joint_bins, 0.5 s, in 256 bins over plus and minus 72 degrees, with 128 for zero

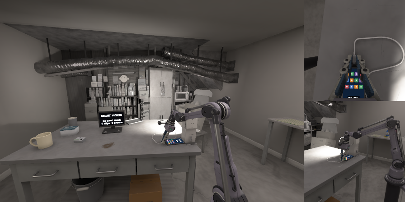R joints 42 18 113 21 89 -87, 404 -246 23, 25 25 -93, 71 -71 0, 11. Camera 54 404 465, 57 -80 -17, -82 -58 0

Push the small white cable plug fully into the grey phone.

128 128 128 128 128 128 1
